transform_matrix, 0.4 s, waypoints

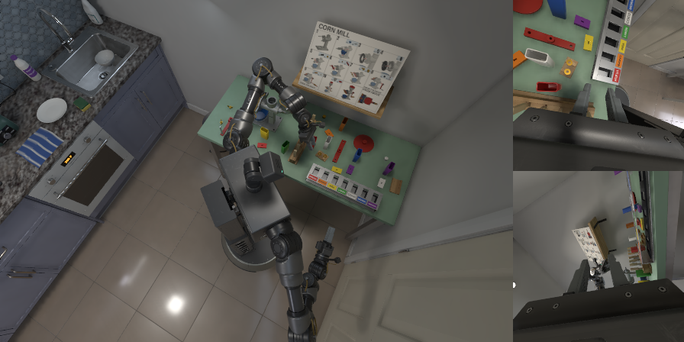R 331 -272 140, 70 67 25, 9 26 -96, 34. L 450 152 212, 17 -46 -87, -78 -60 16, 28. Base. Camera -52 -353 1489, 12 36 -92, 91 -42 -5
right matrix: 0.707 0.094 0.701 0.331 -0.697 0.260 0.668 -0.272 -0.120 -0.961 0.250 0.140; gripper: 0.034
left matrix: 0.599 -0.782 0.170 0.450 -0.655 -0.601 -0.457 0.152 0.460 0.163 -0.873 0.212; gripper: 0.028
base: 0.000 0.000 0.000

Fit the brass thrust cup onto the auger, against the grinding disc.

right matrix: 0.707 0.094 0.701 0.331 -0.697 0.261 0.668 -0.272 -0.120 -0.961 0.250 0.140
left matrix: 0.834 -0.436 0.338 0.511 -0.383 -0.898 -0.216 0.198 0.398 0.051 -0.916 0.167
